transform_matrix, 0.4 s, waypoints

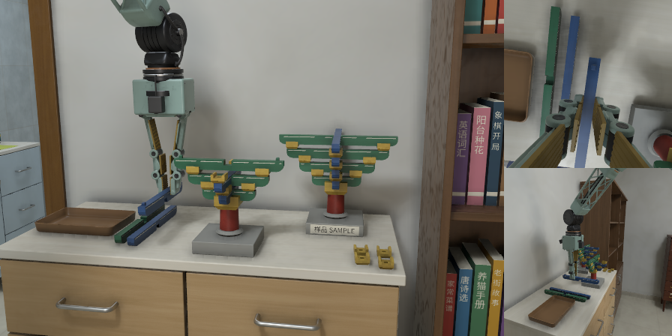R 845 -259 114, 1 -1 -100, 0 -100 1, 15. Camera -260 -678 378, 96 19 -19, 20 -98 -1
matrix: 1.000 0.004 0.009 0.845 0.004 -1.000 -0.007 -0.259 0.009 0.007 -1.000 0.114; gripper: 0.015

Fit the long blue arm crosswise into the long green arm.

matrix: 1.000 0.005 0.001 0.844 0.005 -1.000 0.000 -0.262 0.001 0.000 -1.000 0.209; gripper: 0.000
